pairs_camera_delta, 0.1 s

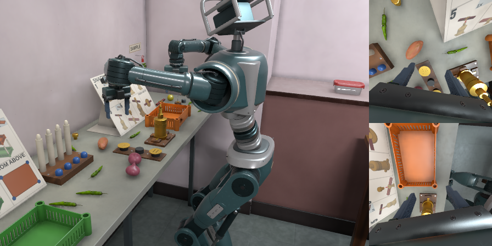R -42 -161 1647, -3 93 36, 100 5 -4, 76. L -289 -40 1455, -3 93 37, 82 -19 54, 76. Base. Camera 642, 3 -93 -36

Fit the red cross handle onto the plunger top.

R: position x=+0 y=+0 z=+0 | L: position x=+0 y=+0 z=+0 | base forward=+2 left=-32 turn_left=+2.7
